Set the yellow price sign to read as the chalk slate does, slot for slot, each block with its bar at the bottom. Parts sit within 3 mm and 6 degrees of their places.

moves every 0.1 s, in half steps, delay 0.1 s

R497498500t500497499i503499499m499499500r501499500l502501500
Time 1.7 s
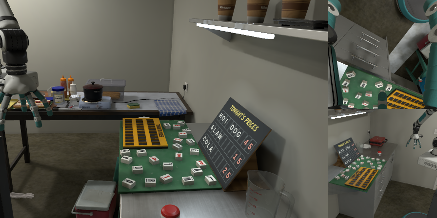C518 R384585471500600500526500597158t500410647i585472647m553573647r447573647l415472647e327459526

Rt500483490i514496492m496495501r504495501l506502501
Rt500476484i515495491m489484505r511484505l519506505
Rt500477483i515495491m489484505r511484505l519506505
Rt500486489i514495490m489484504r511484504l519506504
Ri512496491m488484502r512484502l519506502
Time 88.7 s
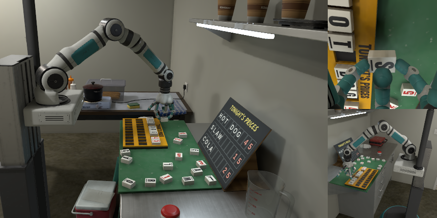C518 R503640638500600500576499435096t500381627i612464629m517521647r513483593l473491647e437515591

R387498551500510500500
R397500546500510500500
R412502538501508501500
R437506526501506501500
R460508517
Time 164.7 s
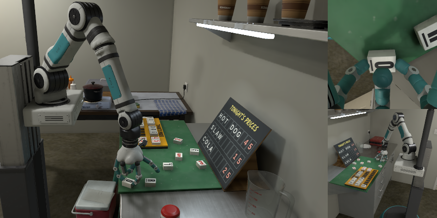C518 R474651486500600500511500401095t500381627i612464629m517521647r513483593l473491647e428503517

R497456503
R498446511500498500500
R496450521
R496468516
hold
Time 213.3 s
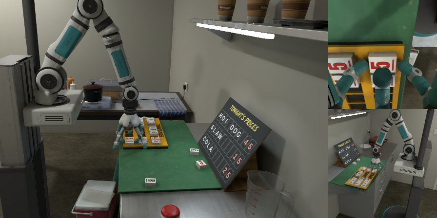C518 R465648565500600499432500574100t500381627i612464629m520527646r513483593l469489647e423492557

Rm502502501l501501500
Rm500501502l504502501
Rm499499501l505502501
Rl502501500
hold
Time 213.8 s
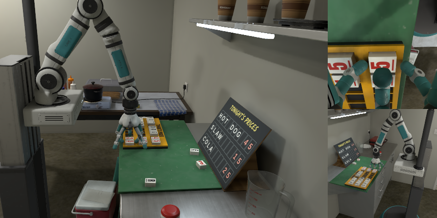C518 R465648565500600499432500574102t500381627i612464629m522530647r513483593l470490647e423492557

Rl499500499
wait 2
R499478499
R499454499
R497442497
R497442497
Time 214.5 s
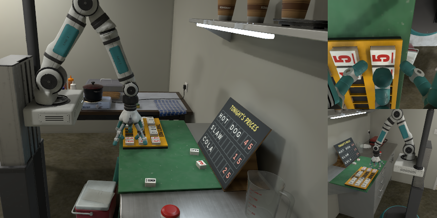C518 R465642565500600499432500574102t500381627i612464629m522530647r513483593l469490646e419490557

R497464497
R499488499
hold
hold
R498476496t500512509i474508515m514519501r494509521l478493502
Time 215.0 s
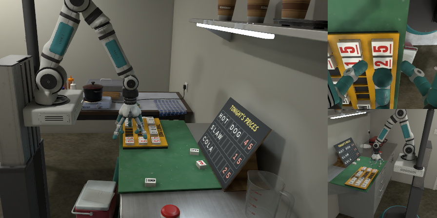C518 R465636565500600499432500574102t500381627i612464629m522530647r513483593l469490646e411487555

R497448497t500540519i460513518m521529500r470541550l461487500
R499420499t500540517i466511514m521529499r443577550l462488500
R499406499t500524508i485505505m515521498r447572531l472491498
R499406499t500502502i501500501m510514499r462552507l483494499
R499418499t500494501i507498500m508511499r481526497l487496499
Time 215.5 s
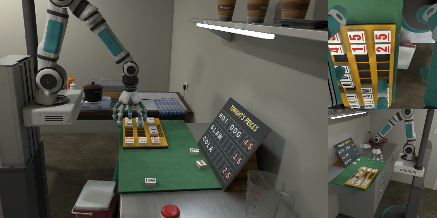C518 R465617565500600499432501574132t500420646i576475647m545562647r462552649l428477647e396482553

R500440497t500490500i509497500m506509499r490515498l489496499
R500462497t500495500
R500480497t500496500m502503500
Rt500499500
hold
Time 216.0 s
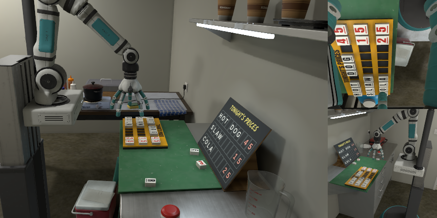C518 R464605564500600499432500574158t500410647i586472646m553573646r447573647l414472646e385481551

hold
hold
hold
hold
hold
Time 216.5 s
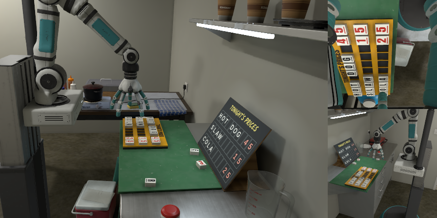C518 R465605564500600499432500574158t500410647i586472647m553573646r447573647l414472646e385481551

hold
hold
hold
hold
hold
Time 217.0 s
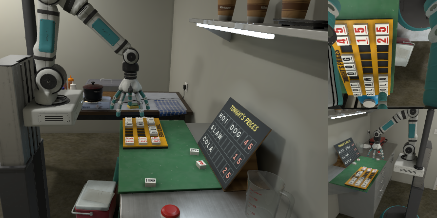C518 R465605564500600499432500574158t500410647i586472647m553573646r447573647l414472646e385481551

done
